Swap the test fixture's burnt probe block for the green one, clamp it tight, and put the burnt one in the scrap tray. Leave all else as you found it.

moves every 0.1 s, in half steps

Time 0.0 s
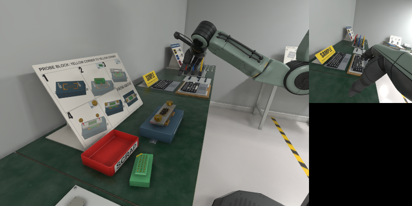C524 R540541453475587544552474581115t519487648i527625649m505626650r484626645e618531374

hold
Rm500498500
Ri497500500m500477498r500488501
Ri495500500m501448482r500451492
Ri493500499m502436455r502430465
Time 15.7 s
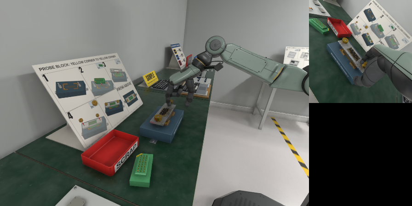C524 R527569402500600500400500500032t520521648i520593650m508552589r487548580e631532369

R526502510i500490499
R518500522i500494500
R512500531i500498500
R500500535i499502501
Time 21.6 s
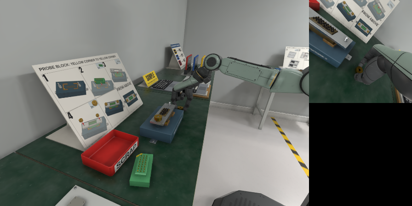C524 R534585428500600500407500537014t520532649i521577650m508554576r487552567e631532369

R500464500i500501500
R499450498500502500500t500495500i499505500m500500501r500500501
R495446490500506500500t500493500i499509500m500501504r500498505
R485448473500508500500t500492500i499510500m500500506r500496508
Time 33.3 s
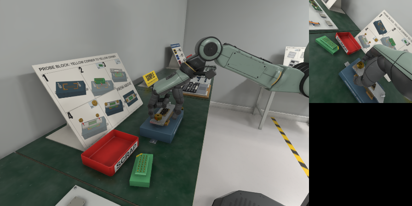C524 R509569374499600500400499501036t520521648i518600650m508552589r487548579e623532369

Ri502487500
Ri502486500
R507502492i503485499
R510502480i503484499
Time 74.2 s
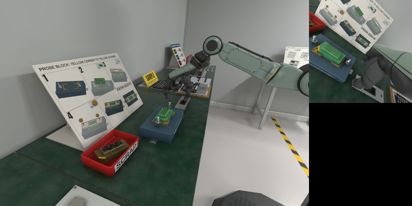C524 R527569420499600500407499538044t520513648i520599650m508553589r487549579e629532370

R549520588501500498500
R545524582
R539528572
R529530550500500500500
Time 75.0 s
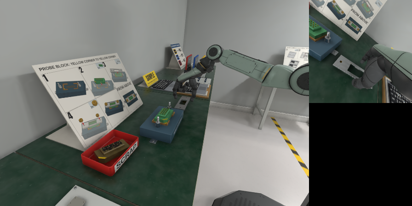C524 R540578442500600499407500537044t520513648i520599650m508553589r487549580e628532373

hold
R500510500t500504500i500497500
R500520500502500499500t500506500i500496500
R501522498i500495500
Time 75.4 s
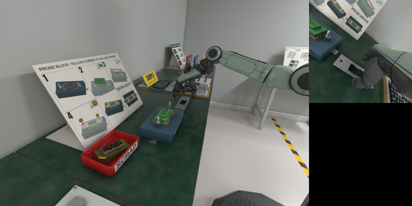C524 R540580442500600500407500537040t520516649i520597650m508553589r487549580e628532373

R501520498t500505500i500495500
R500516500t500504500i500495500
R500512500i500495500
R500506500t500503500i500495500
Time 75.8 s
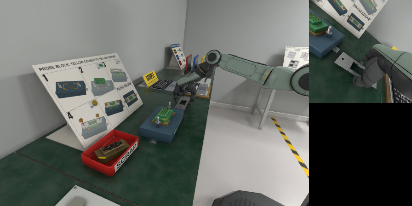C524 R540584442500600501407500537032t520521649i520591650m508553589r487549580e628532373

Rt500503500i500498500
Rt500499500
Rt500506499i501491498m500500499r500500499
Rt501514498i502484497m500500496r500500496
Rt501519497i502480496
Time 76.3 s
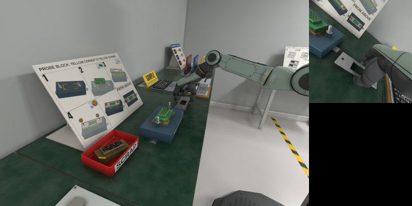C524 R540584442500600501407500537029t520522648i520588650m508553587r487549577e628532372

R500494500m500500496r500500496
R499474498t501520496i502481496m500500496r500500497
R496452493m500500496r500500497
R487436480m500500496r500500497
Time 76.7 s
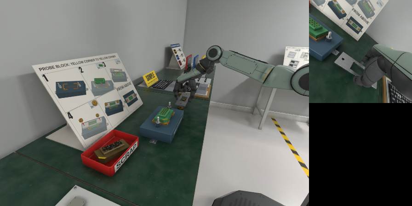C524 R539577441500600501407500537028t520522648i519587650m508553582r487549573e628532372

R478428462m500500496r500501497
R467434442
R461446428m500500497r500501497
R455458420498500499500
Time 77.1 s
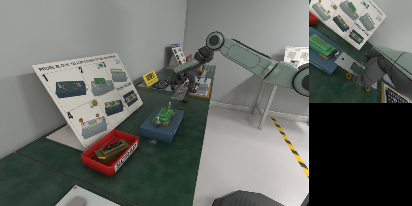C524 R532564427501600501407500537028t520522648i519587650m508553577r487550570e628532372

R452468417m500501498r500501497
R450480414
R451488412
R451494412
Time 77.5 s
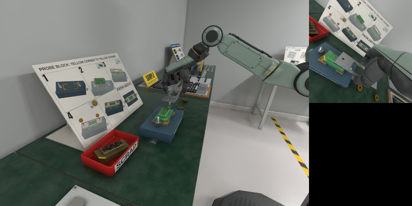C524 R520560408501600501407500538029t520522648i519587650m508554576r487551567e625532371

R452500415
R458510423498500501500
R465518435
R476524455
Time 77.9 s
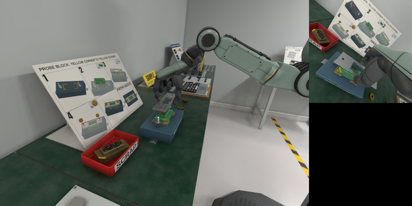C524 R511563393501600501407500538029t520522648i519587650m508554576r487551567e622532370

R486526475
R495518490
R499506498
hold
hold
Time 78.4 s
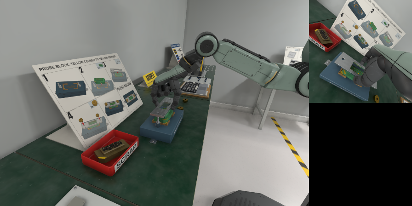C524 R510566390500600500407500538029t520522648i519587650m508554576r487551567e622532370

R500502500
R500504500
R500506500501498498500
R500508500
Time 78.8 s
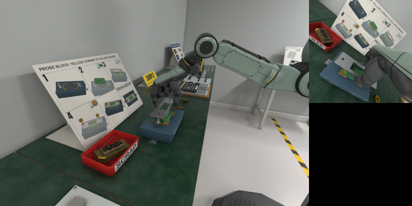C524 R510567390501600500407501537029t520522648i519587650m508554576r487551567e621532370

R500510500500500500500
R500510500
R500510500
R500510500
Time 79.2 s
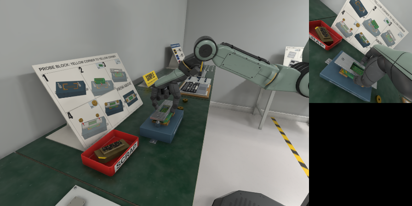C524 R510570390501600500407501537029t520522648i519587650m508554576r487551567e622532370

R500510500
R500510500
R500508500
R502504501
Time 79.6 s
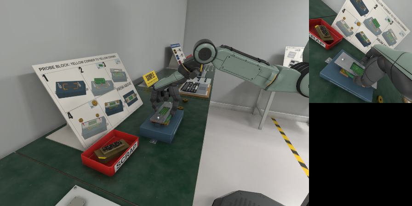C524 R510572390501600500407501537029t520522648i519587650m508554576r487551567e622532370

hold
R502500499
hold
R499502498
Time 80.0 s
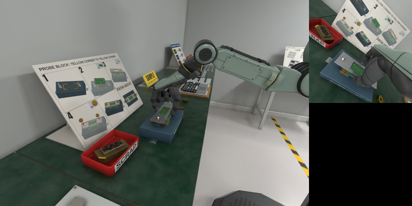C524 R510572390501600500407501537029t520523648i519588650m508554576r487551567e623532370

R498504499
R499504502
R501504502
R502508501
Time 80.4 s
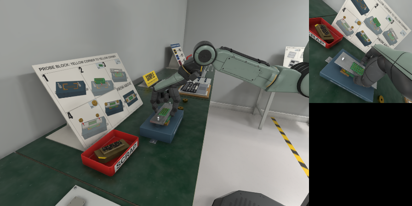C524 R510574391501600500407501537029t520523648i519588650m508554576r487551567e623532370

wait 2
Rt500514498i502486498r500501500
Rt500505499i501495499
R500500500t500501500i500499500r500499500
R500496500t500501500i500499500r500499500
R500478500t500503500m499499514r500497512
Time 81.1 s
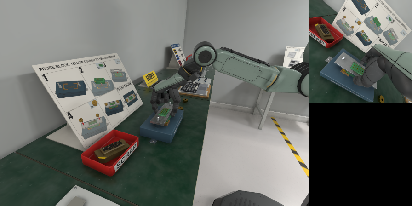C524 R510574390501600500407501537031t519521649i519589650m508554576r487550567e623532370

R503458503t501511499i502491499m500499511r500498510
R508450515t501517497i502483497m500500505r500500505
R518456530t500499500i500502500m500500503r500500504
R529472548500500500500m500500503r500500503
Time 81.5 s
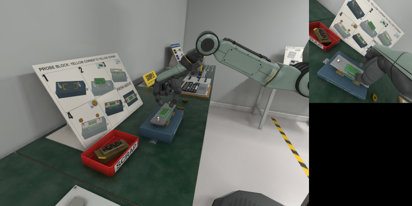C524 R512564394501600500407500537013t520533647i521578648m508552586r487549577e622532370

R540490564m500500503
R546508576m500500501
R551520582
R551534582
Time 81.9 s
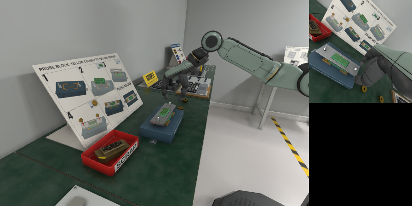C524 R522565410500600500407500537027t520524648i520588650m508552589r487549580e627532370

R548542577
R542546569
R537548557
R526544539
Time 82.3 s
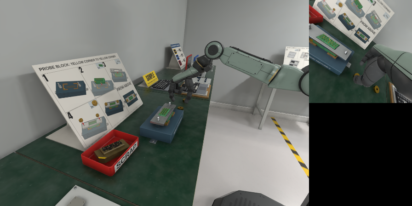C524 R532575425500600500407501537027t520524648i520588650m508552589r487549580e631532369

R516538523
R507522512
hold
hold
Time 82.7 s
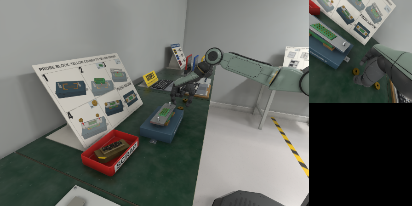C524 R534580428501600500407501537027t520524648i520588650m508552589r487549580e631532369

R501500498499500502500
hold
R500500500
Rt500502500i500499500
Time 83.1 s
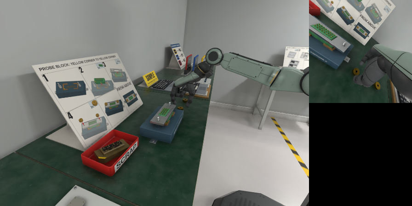C524 R534580428500600500407500537027t520524648i520588650m508552589r487549580e632532369

R498510499t500505500i500496500
R500518500
R500522500502502501500t500504500i500496500
R500520500t500503500i500496500
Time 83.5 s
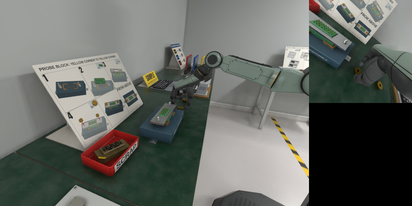C524 R534584428500600500407500538020t520529648i520584650m508552589r487549580e632532369

R500516500t500503500i500496500
R500514500i500496500
Rt499503500i500496500
Rt500503500i501496500
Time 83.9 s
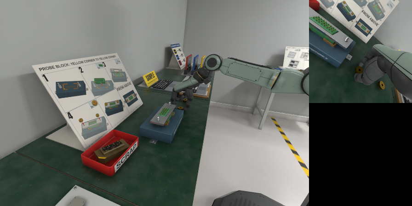C524 R534586428500600500407499538014t519532648i520579650m508552589r487549580e632532368

Rt500503500i501496500
Rt500498500i500496500
Rt500501500i500499500
Rt501507498i501494498m500500499r500500498
R500498500t501513497i502489497m500500496r500500496
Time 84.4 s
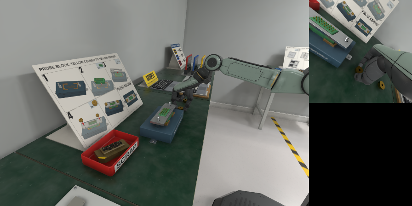C524 R534586428500600501407499538012t520534648i521576650m508552589r487549579e632532368

Rt501514496i502488496
R500496500500498500500t501513497i502487496m500500496r500500496
R497480497500490500500m500500496r500500497
R494464492500482500500m500500496r500500497
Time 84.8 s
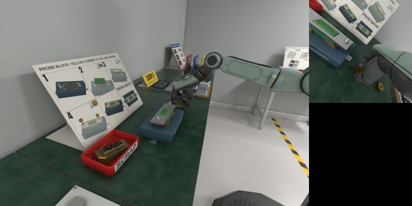C524 R533583427499600501406499533011t520534648i522576649m508552583r487549574e632532369

R489456486500474500500i501488497m500500496r500501497
R485454481498468499500
R480456477498466499500m500500496r500501497
R478458475498468499500
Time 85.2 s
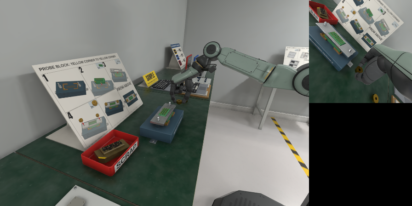C524 R530574423499600501401499510010t520535648i521576650m508552578r487550570e628532372

R477458472500468500500m500501497r500501497
R477462470500466500500
R476464470498466499500
R474464469499468498500m500501499r500501499
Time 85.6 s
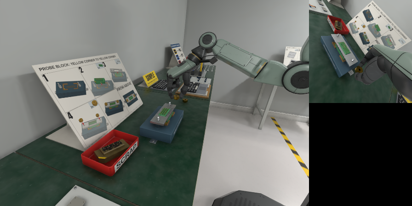C524 R525565417500600501401500485011t520535648i521576650m508553576r487551568e622532376

R472468467498468499500
R472472467498468499500
R474484467498470499500
R477498472498474499500
